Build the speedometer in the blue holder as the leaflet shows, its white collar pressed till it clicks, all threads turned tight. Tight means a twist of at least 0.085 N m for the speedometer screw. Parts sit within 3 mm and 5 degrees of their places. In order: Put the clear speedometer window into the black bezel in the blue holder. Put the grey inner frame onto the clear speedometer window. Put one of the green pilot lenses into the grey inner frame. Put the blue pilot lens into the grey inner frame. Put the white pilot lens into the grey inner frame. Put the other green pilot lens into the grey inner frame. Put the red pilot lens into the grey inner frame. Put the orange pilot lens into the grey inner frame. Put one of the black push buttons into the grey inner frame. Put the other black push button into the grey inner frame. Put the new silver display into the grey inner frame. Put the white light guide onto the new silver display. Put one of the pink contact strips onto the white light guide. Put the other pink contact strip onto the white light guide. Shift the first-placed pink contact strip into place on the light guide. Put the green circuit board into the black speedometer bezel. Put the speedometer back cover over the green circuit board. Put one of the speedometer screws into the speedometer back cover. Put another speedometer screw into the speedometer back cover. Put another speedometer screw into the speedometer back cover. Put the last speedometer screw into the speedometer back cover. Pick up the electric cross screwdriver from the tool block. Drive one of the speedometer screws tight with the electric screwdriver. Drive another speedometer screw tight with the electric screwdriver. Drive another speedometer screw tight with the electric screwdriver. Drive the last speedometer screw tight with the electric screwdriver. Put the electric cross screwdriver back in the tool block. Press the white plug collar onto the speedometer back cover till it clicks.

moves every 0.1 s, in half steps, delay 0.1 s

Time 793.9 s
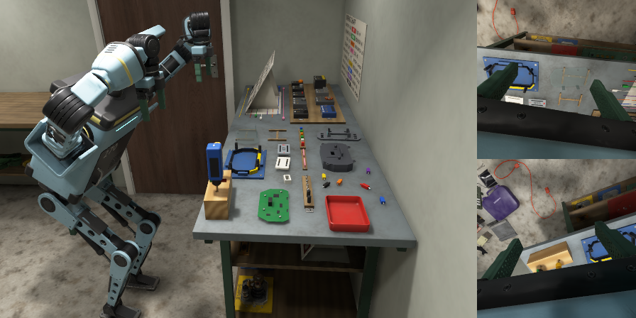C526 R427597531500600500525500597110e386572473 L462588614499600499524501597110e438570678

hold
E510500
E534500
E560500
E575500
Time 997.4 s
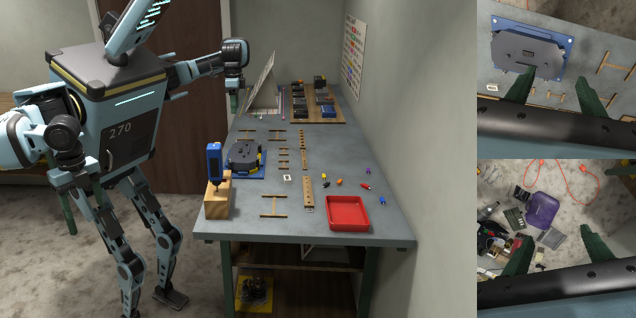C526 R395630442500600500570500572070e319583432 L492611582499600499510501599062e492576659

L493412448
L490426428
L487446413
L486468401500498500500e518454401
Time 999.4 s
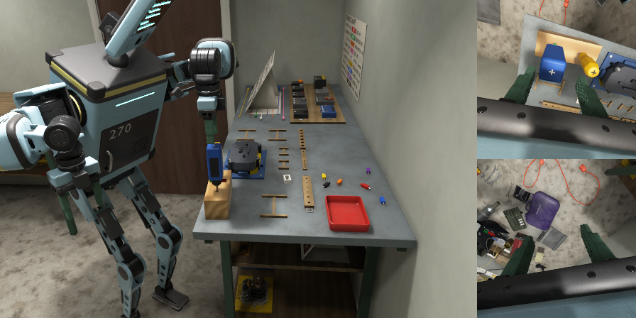C526 R395630442500600500570500572070e319584432 L477603487500600500506500600062e484559563

L502506498
hold
hold
L500516498
L500534496502500502500
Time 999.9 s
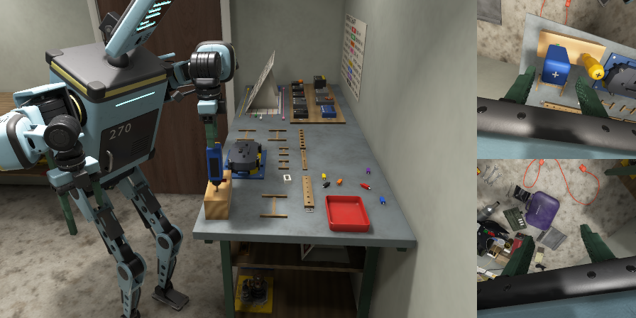C526 R395630442500600500570500572070e319584432 L477604486500600500506500600062e484560562

L502550498
L502558498
L502562500
L500560500
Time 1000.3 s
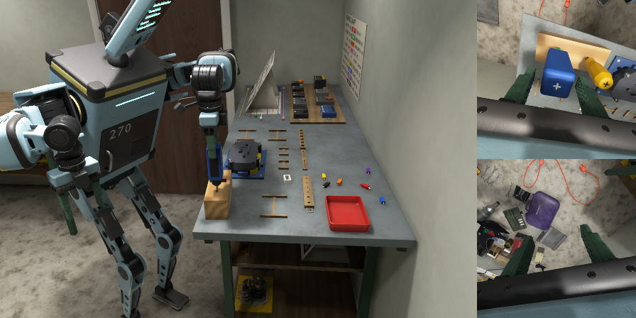C526 R395630442500600500570500572070e319584432 L478614486499600501506499600062e485565562

L500548500
L500536500
L500518500
L500506500
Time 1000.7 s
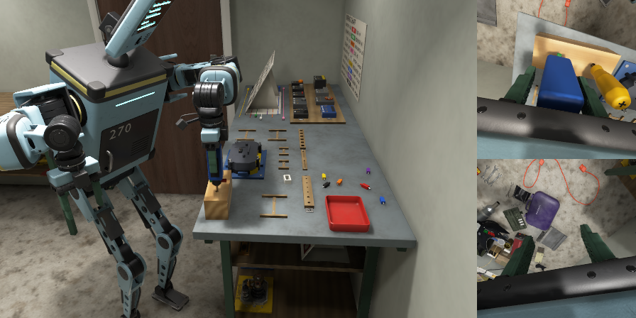C526 R395630442500600500570500572070e319584432 L478625486499600501506499600062e487571562

hold
L500500500500500500460
L500500500500500500460
L500500500500500500460
L500500500500500500460
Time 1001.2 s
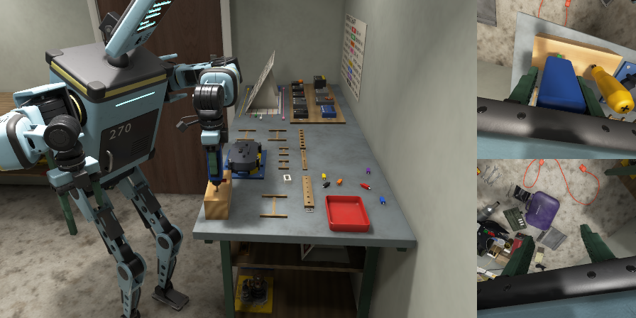C526 R395630442500600500570500572070e319584432 L478626486499600501506499600042e487571562

L500500500500500500490
L500500500500500500490
L500500500500500500490
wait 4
L500474500
L500446500
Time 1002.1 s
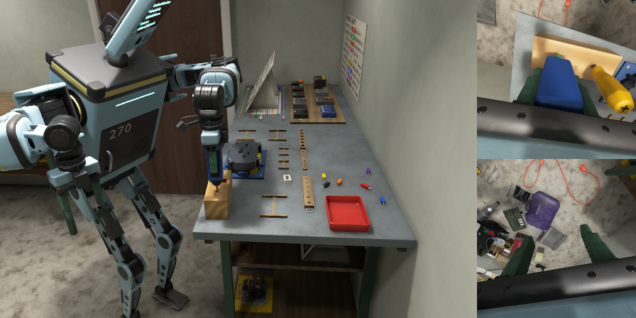C526 R395630442500600500570500572070e319584432 L478626486499600501506499600042e487571562

L500414500
L498396500
L500390502
L500392506
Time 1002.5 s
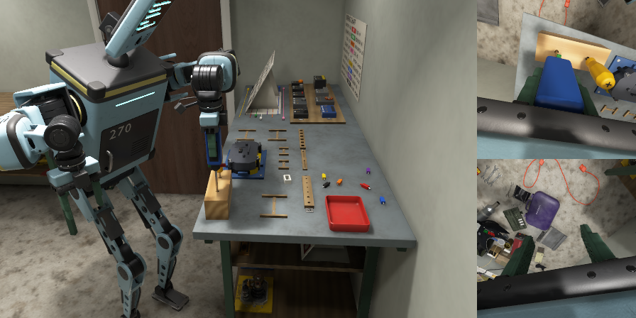C526 R395630442500600500570500572070e319584432 L478609486499600501506499600042e485564562

L505392510
L505392514
L505394518e466440502
L507396520500502500500e460436506
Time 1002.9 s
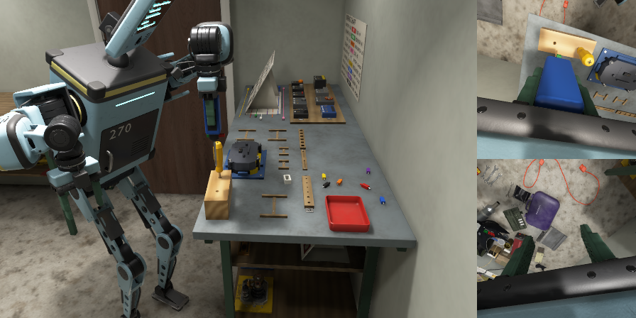C526 R395630442500600500570500572070e319584432 L478586487499600501506499600042e479553561

L512396527e462444508
L516404539e473454516
L523418557e496462534
L530432572e516466557
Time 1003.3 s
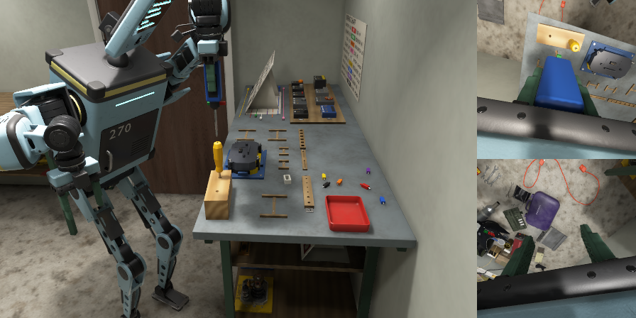C526 R395630442500600500570500572070e319584432 L481562495499600500507500600042e472539565

L537454586500502500500e535472578
L540474594e546480591
L542488598e548492597
L542494600500500500500e544498600
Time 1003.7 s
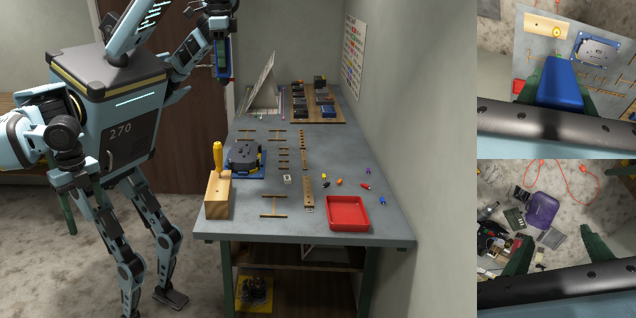C526 R395630442500600500570500572070e319583432 L488554511499600500508500600042e479534579

L542498600500502500500e536500596
L540496600e528502594
L540498598e518502593
L542498598e509500590
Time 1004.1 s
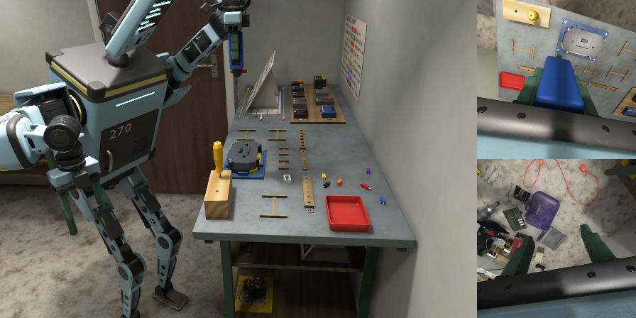C526 R395630442500600500570500572070e319584432 L498553533500600500509500600042e487535600

L542500598e505504588
L540506598500502500500e503508586
L540520594e507522584
L537538586e511534579
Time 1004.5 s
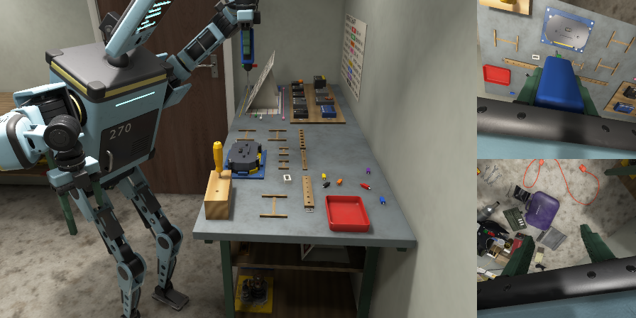C526 R395630442500600500570500572070e319584432 L507554554500600499509501600042e489536620

L532560572e513546575
L526578559500502500500e512550567
L517592541e512552557
L512598527e509552550
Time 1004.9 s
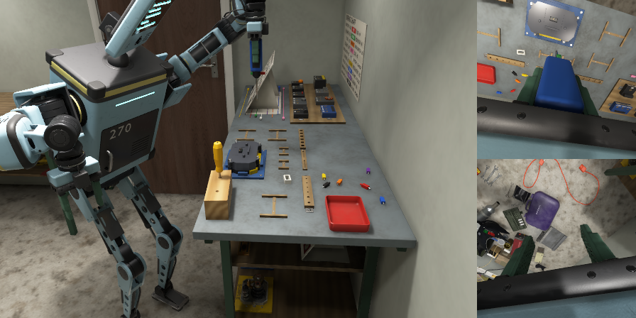C526 R395630442500600500570500572070e319584432 L514567570500600499510501599042e492545637

L507600520e508550540
L507602516500502500500e506548536
L507600512e506544528
L505596512e504542526
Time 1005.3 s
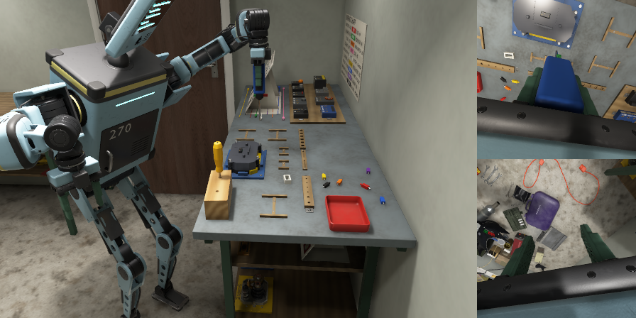C526 R395630442500600500570500572070e319584432 L516592576500600499511501599042e494559648

L502574508e503534518
L500550504e502520508
L500524500
hold
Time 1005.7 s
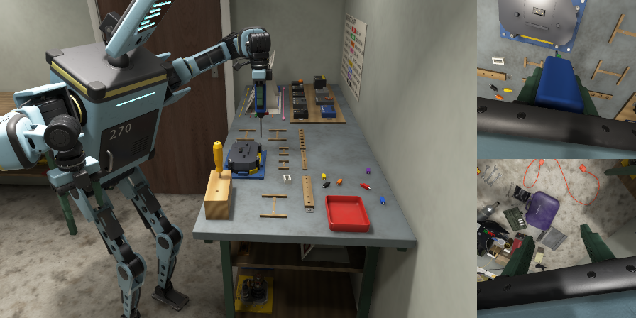C526 R395630442500600500570500572070e319584432 L517607577500600499511501599042e494563650

hold
hold
L498500500
L492506500
L492510498
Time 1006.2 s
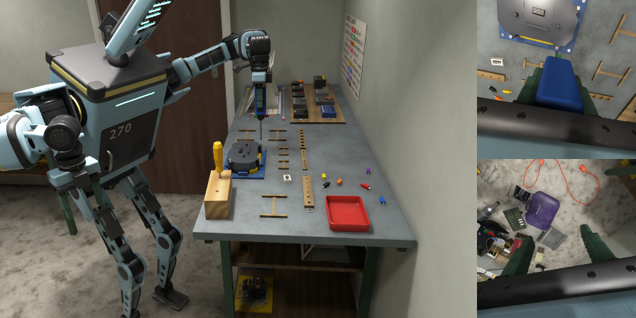C526 R395630442500600500570500572070e319584432 L516608577500600499511501599042e494564650

L496512498
L498512500
L500512500
L500512500
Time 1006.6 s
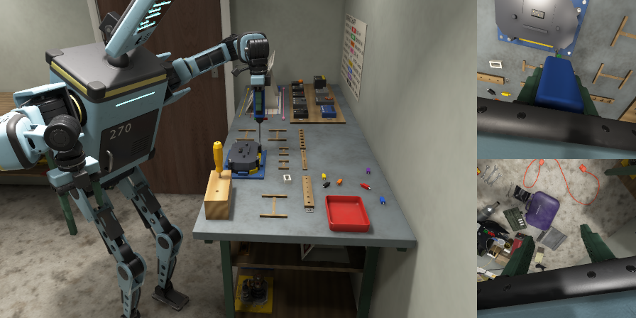C526 R395630442500600500570500572070e319584432 L515611577500600499511501599042e494565651

L500514500
L500516500
hold
L502516500
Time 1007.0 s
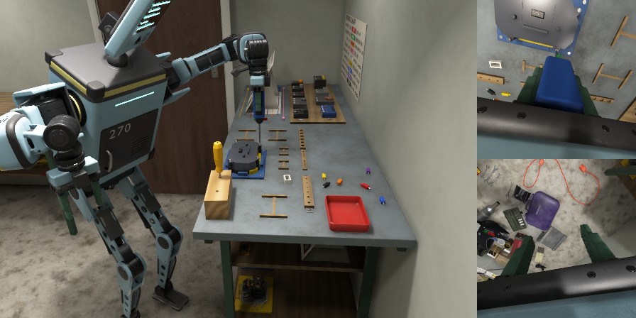C526 R395630442500600500570500572070e319584432 L515611577500600500511500599042e495565651

hold
hold
hold
L500516500
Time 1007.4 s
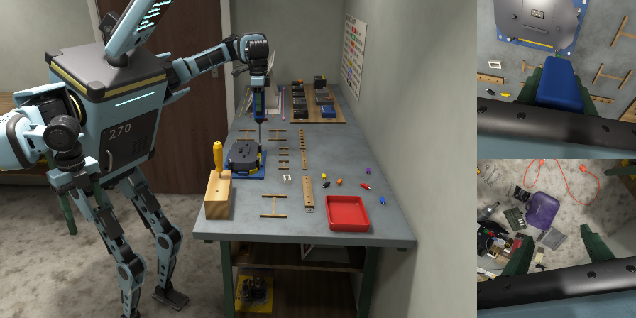C526 R395630442500600500570500572070e319584432 L515611577500600500511500599042e495565651

hold
hold
L502514500
L502514500
